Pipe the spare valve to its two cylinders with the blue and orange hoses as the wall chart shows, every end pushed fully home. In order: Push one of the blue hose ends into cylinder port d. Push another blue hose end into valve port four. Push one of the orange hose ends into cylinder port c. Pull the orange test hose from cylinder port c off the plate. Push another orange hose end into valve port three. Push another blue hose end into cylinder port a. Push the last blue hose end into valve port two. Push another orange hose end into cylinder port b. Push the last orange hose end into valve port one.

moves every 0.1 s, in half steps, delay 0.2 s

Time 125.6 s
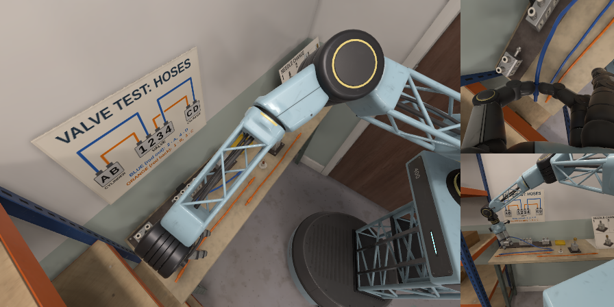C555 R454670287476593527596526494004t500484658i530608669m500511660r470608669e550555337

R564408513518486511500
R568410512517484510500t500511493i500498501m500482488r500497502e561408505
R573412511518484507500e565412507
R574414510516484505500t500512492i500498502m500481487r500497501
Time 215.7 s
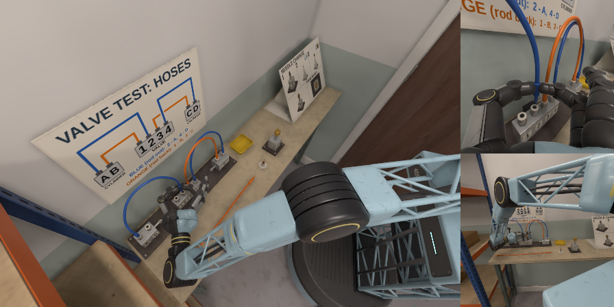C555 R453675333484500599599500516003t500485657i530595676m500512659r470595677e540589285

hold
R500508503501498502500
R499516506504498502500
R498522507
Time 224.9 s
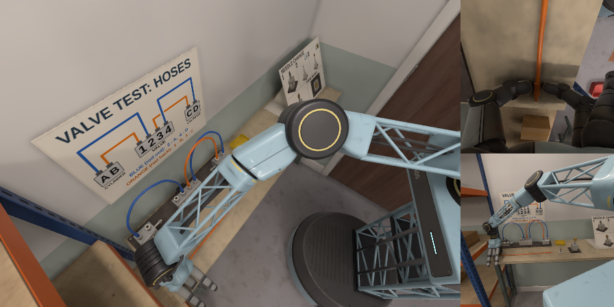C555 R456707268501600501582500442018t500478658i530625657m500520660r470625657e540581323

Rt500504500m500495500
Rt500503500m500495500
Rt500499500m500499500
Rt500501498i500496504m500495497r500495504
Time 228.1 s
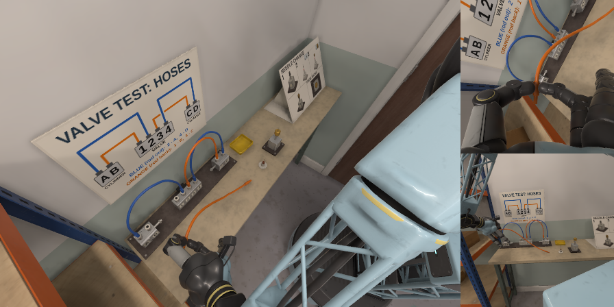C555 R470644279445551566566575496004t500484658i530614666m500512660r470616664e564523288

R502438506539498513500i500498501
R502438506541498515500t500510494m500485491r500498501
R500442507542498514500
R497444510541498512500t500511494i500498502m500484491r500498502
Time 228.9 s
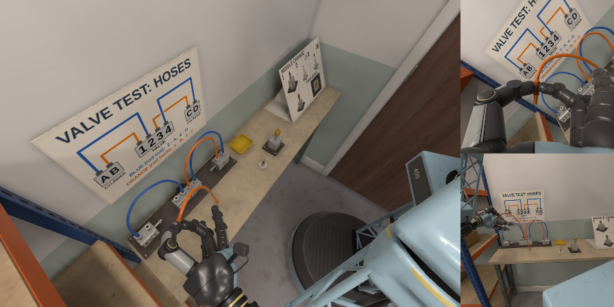C555 R470618283436502577551576541004t500484658i530608669m500512660r470609669e568523273

R480482537540490508500t500513492i500498501m500480488r500498501
R476498548539488506500
R469518560538484502500t500514491i500498502m500479487r500498502
R464542566538482497500
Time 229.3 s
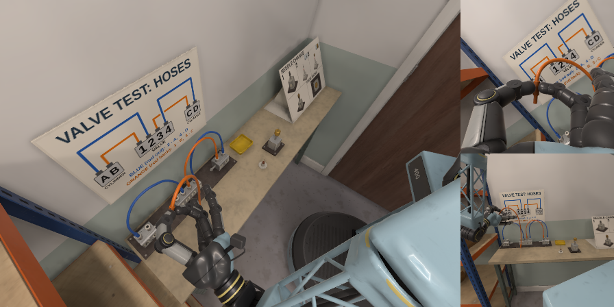C555 R467612289432477570544564563004t500485659i530606670m500512660r470606670e566528269

R464564566533484491500t500514490i500498502m500478485r500497502
R467584556527488485500e458572504
R470598534521494477500t500515489i500498501m500477484r500498501
R472606509513502471500
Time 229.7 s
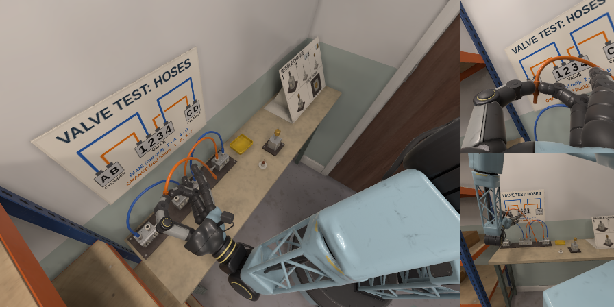C555 R459621301425465555538545581004t500485659i530604672m500512660r470604672e559538270

R468606491510506466500t500516489m500475483r500498501
R460602482508506464500i500498501r500497501
R450598480508504464500t500517488i500497501m500474482
R440592482508500464500r500497501e486548491
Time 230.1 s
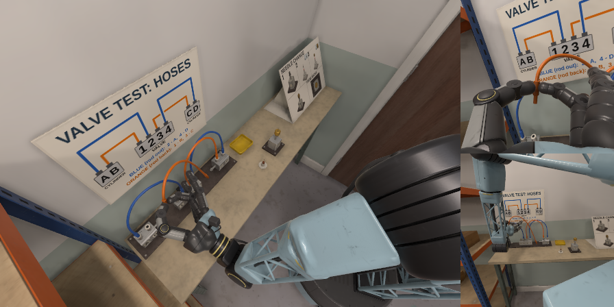C555 R453643303419475553546528584004t500485659i530602673m500512660r470602673e553551270

R434586484510498466500t500518487i500497501m500473481r500498501e485548496
R429580488509494468500e484548505
R430572497507494472500t500519487i500498501m500472480r500498501
R436562505505494476500
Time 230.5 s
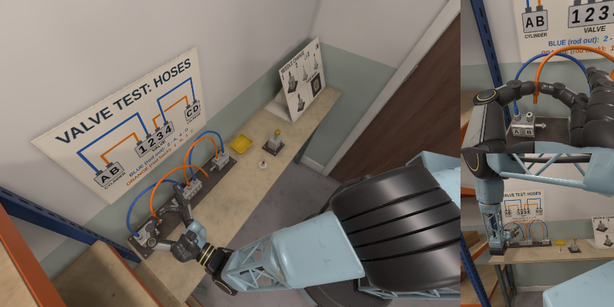C555 R442659300416488553551513585004t500485659i530599674m500512660r470599674e549563268

R449546508503496483500t500519486i500497501m500471479r500497501
R460532510501496492500
R476518508
R489508505500498497500
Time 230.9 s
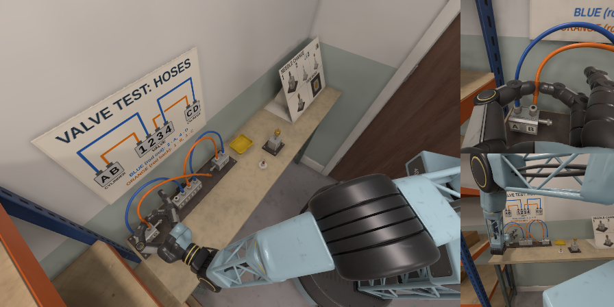C555 R428673300413499550550501587004t500485659i530596675m500512660r470596675e545572271

hold
hold
hold
hold
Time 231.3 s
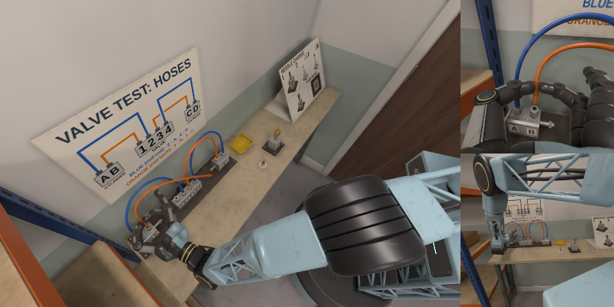C555 R426675300413500549549500587004t500485659i530595676m500512660r470595676e544575272

hold
hold
hold
hold
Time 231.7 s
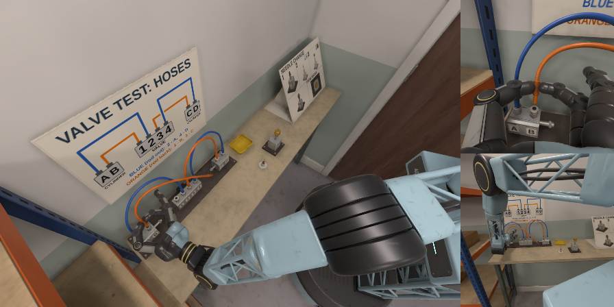C555 R426675300413500549549500587004t500485659i530595676m500512660r470595676e544575272

R513488498497500502500
R528474494495502506500
R544458492493502510500
R554452493492502513500
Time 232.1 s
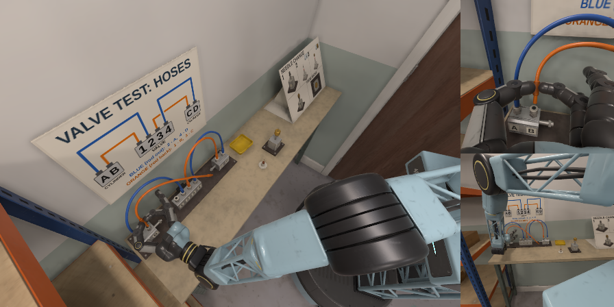C555 R428674300413500549549501587004t500485659i530595676m500512660r470595676e545574272

R561448495489504515500
R564444495490506517500e519450486
R563442498489506518500e521450487
R561442502489508518500e520452490
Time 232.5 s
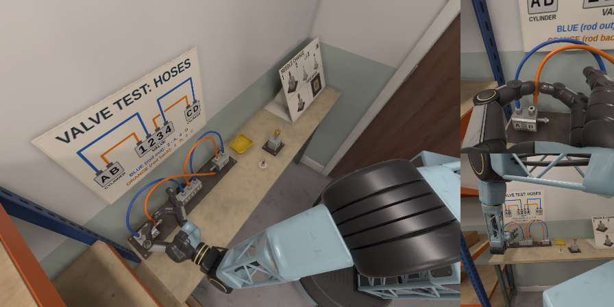C555 R439664299414495551550512586004t500485659i530595676m500512660r470595676e547564271

R559440506489510518500
R556436509491510519500
R548430512491510519500
R541426515491512519500
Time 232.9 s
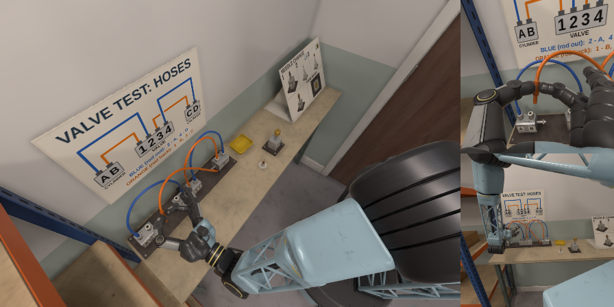C555 R450654299417491555552523582004t500485659i530595675m500512660r470595676e552553269

R530424517493512520500
R521426519494512519500
R508434524499512516500
R499446526502510513500
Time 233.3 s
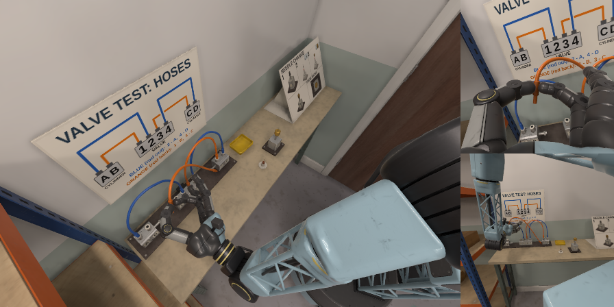C555 R459639302422484561554534577004t500485659i530595675m500512660r470595676e556543271

R492462523505508511500
R490476520506506508500
hold
hold
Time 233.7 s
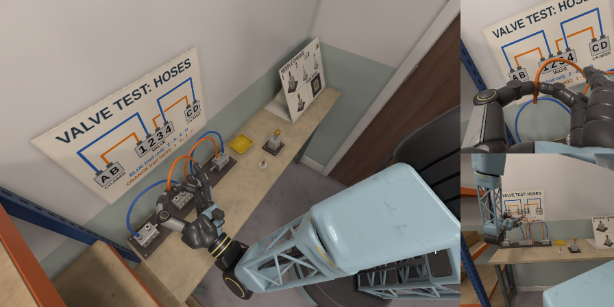C555 R459627307429476566555539573004t500485659i530595675m500512660r470595676e558539272

R500500500501500502500
hold
hold
hold
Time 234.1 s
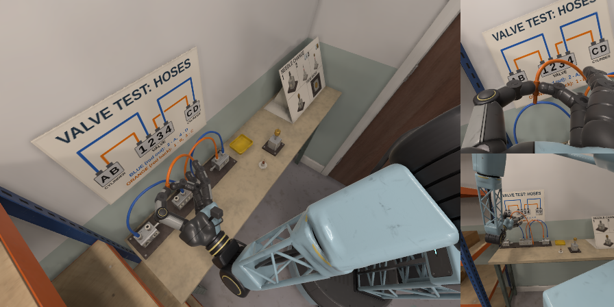C555 R458626308430474566555539574004t500485659i530595675m500512660r470595676e557540273

R503498498
R511494492504500505500
R523490481507498510500
R535488470512498513500
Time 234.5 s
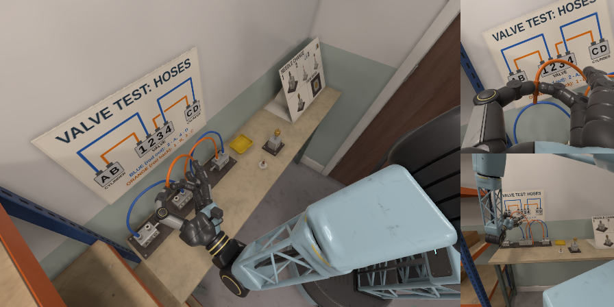C555 R458626308430474566555539574004t500485659i530595675m500512660r470595676e557540272

R542488462515498517500e502526456
R540494460514500519500e505534439
R536500464513500518500e508540430
R527502473511500514500t500520485i500499501m500472480r500499501e508536440
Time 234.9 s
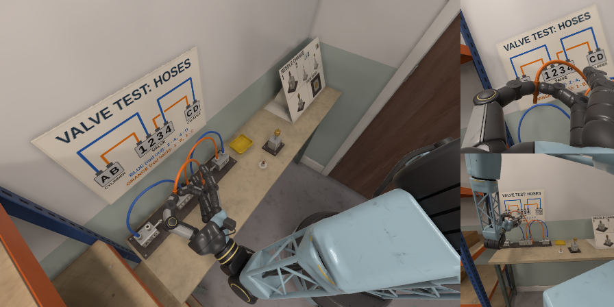C555 R466623302432462563550538578004t500485659i530595675m500512660r470595676e558542267

R520502480507500510500e507528455
R510502490e504516475
hold
R501500502501502502500
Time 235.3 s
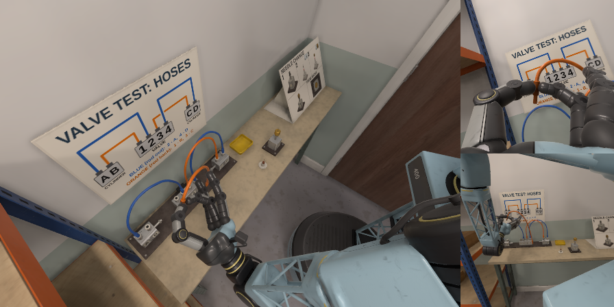C555 R471624297435453560547538580004t500485659i530595676m500512660r470595676e559549256

hold
hold
hold
hold
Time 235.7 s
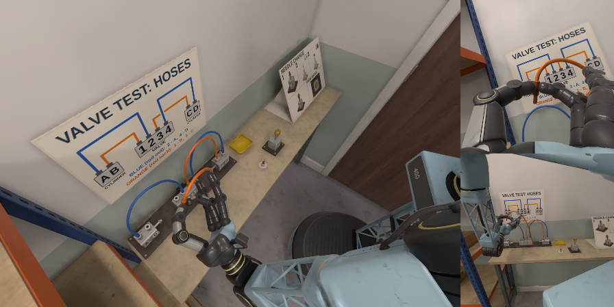C555 R471624296436452560547538580004t500485659i530594676m500512660r470594676e559550254

hold
hold
hold
hold
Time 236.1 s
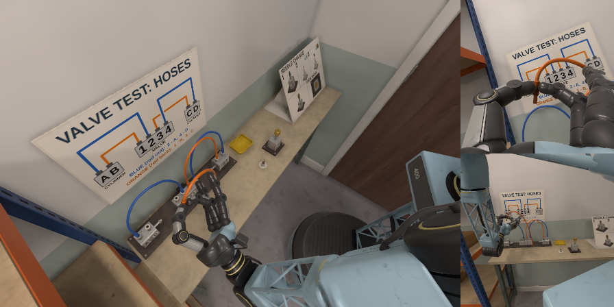C555 R471624296436452560547538580004t500485659i530594676m500512660r470594677e559550254

hold
hold
hold
Rt500520486m500470478
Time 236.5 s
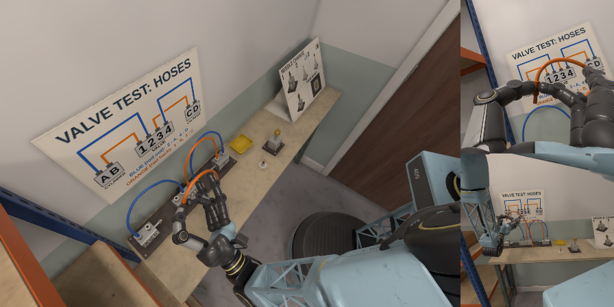C555 R471624296436452560547538580004t500485659i530594676m500512660r470594677e559550254

hold
hold
hold
hold
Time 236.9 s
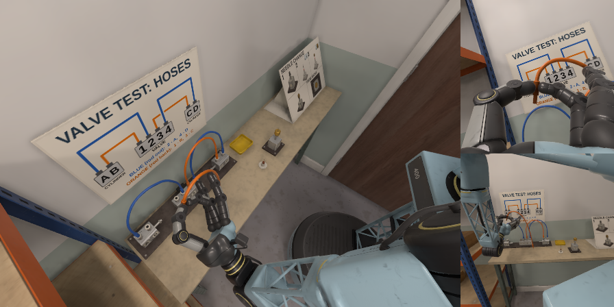C555 R471624296436452560547538580004t500485659i530594676m500512660r470594677e559550254

hold
hold
hold
hold
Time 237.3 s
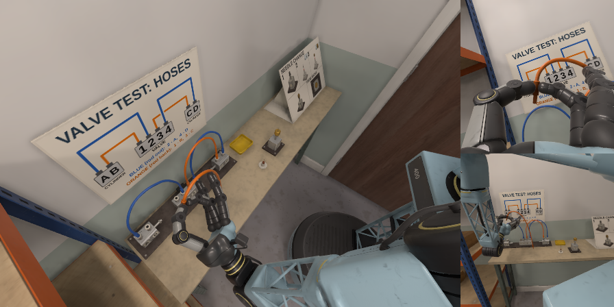C555 R471624296436452560547538580004t500485659i530594676m500512660r470594677e559550254

hold
hold
hold
hold
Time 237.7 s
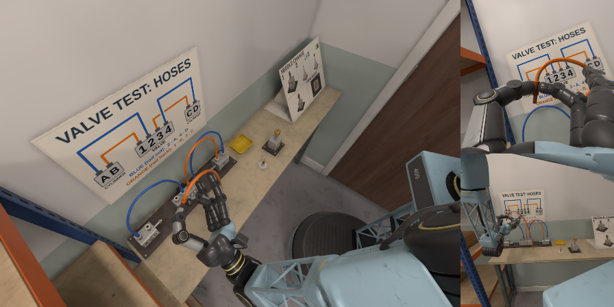C555 R471624296436452560547538580004t500485659i530594676m500512660r470594677e559550254

hold
hold
hold
hold
hold
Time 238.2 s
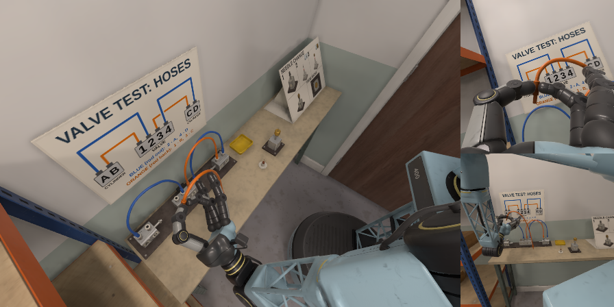C555 R471624296436452560547538580004t500485659i530594676m500512660r470594677e559550254

hold
hold
hold
hold
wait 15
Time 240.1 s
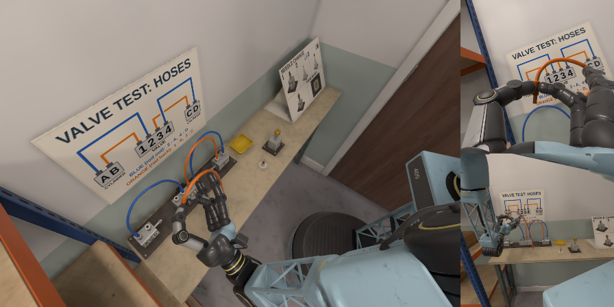C555 R471624296436452560547538580004t500485659i530594676m500512660r470594677e559550254

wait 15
R512500493e512500476
R525502484e524502452
R542504469e538504427
R548508464e547510416
R552518462e546520417
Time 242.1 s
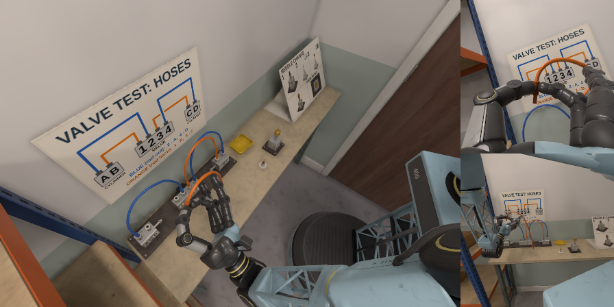C555 R474624294436452560547537580004t500485659i530594676m500512660r470594677e562550250

R544530465500500500500e529526441
R514542475502500499500
R480550490503500498500
R453548500506500498500
